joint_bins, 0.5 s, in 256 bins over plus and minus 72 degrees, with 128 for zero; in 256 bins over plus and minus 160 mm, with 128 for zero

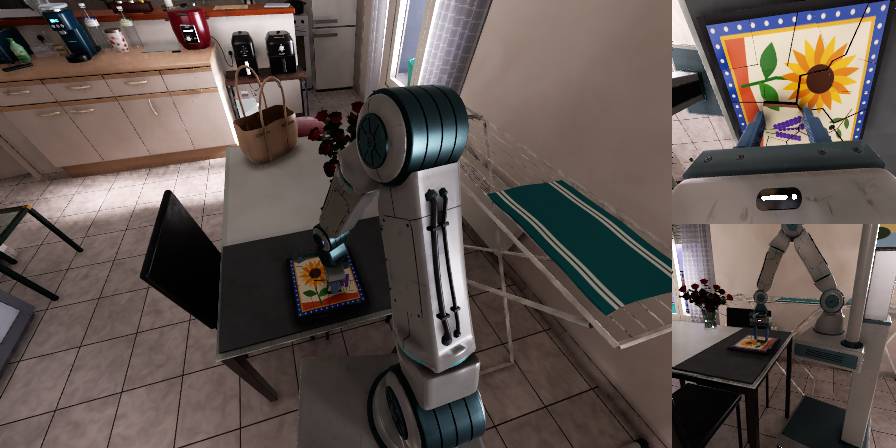R joints -13 28 11 133 -15 20 -63, 393 143 809, 0 0 -100, 98 20 0, 54. Torso joints 480. Base. Camera 3 147 1490, 68 -3 -74, -4 -100 0

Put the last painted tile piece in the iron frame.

128 130 127 128 127 126 128 116 128 128 128 128
